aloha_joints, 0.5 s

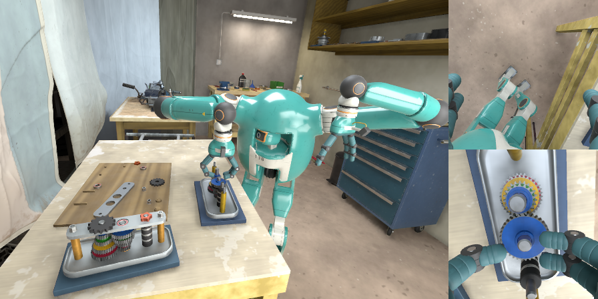R joints 105 62 -63 113 96 -98 -40, 456 -143 109, -3 -3 -100, -42 91 -2, 31, tips 0 -25 130, 12 23 131, -12 23 130. L joints 115 89 -56 131 -62 100 26, 358 231 218, 0 0 -100, 69 -73 0, 126, tips 0 75 145, 12 -74 147, -12 -74 147. Torso joints 384. Base. Camera 1170 75 503, -90 -26 -36, -30 95 7
[2.003, 1.554, -0.979, 2.283, -1.081, 1.750, 0.460, 1.00, 0.000, 0.075, 0.145, 0.012, -0.074, 0.147, -0.012, -0.074, 0.147, 1.829, 1.085, -1.100, 1.970, 1.675, -1.713, -0.692, 0.24, 0.000, -0.025, 0.130, 0.012, 0.023, 0.131, -0.012, 0.023, 0.130, 0.384, 0.000, 0.000, 0.000]

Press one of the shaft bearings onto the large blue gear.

[2.002, 1.555, -0.979, 2.283, -1.082, 1.749, 0.460, 1.00, 0.000, 0.075, 0.145, 0.012, -0.074, 0.147, -0.012, -0.074, 0.147, 1.800, 1.325, -1.045, 2.080, 1.759, -1.713, -0.808, 0.24, 0.000, -0.025, 0.130, 0.012, 0.023, 0.131, -0.012, 0.023, 0.130, 0.385, 0.000, 0.000, 0.000]
